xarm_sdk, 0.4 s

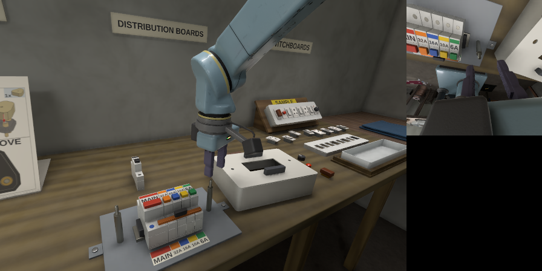R 412 35 121, 0 0 -100, 43 -90 0, 38. Camera 106 238 333, 81 -48 -35, -49 -87 6
arm.set_servo_cartesian([412.5, 35.4, 120.9, -179.8, 0.0, 25.7])
arm.set_gripper_position(451)

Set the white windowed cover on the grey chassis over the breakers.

arm.set_servo_cartesian([447.8, -69.0, 121.0, -180.4, -0.1, 54.3])
